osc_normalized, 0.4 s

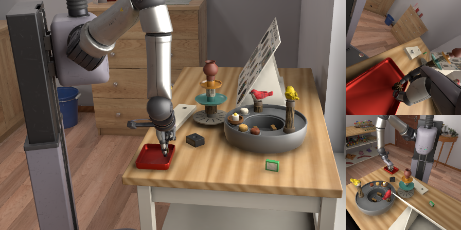R 268 -258 30, 2 1 -100, 31 95 2, 11, tips 13 24 104, 13 57 105, 5 37 53, -8 36 47. Base. Camera 111 -1516 672, 13 91 -39, 99 -16 -5

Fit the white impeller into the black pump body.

[0.000, 0.000, 0.000, 0.000, 0.000, 0.000, 0.56, -0.001, -0.023, 0.000, 0.000, 0.011, 0.000, 0.000, -0.003, 0.029, 0.000, -0.010, 0.029, 0.000, 0.000, 0.000]
